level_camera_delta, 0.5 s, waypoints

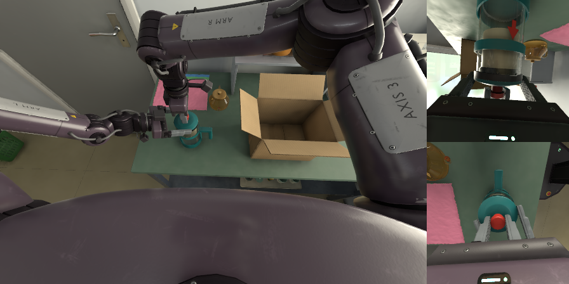R -103 457 341, 0 100 0, 5 0 -100, 28. L -106 485 340, 89 34 29, -30 -1 95, 90. Base. Camera 1431, 0 89 46, 100 0 0

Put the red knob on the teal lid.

R500501499500633500515 L500500501500500500491 B500500500
